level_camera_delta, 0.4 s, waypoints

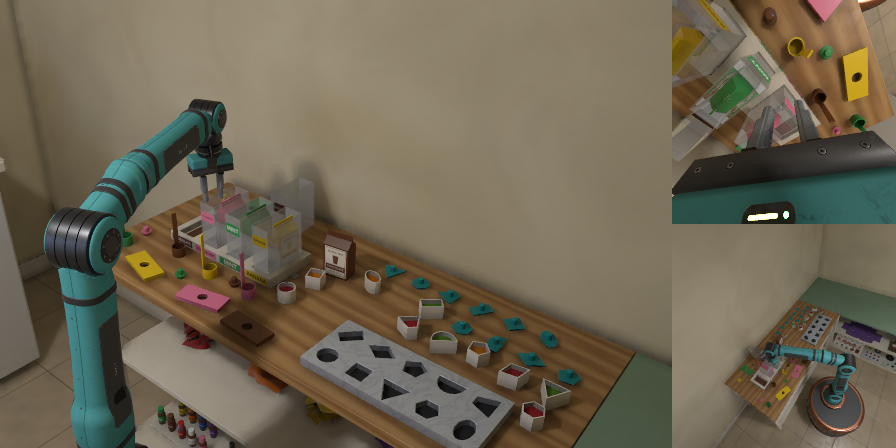R -314 892 1697, 0 100 0, -89 0 -45, 30. Base. Camera 1103, 1 50 87, 100 -2 0

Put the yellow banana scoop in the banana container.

R481532438500425501500 B500500500
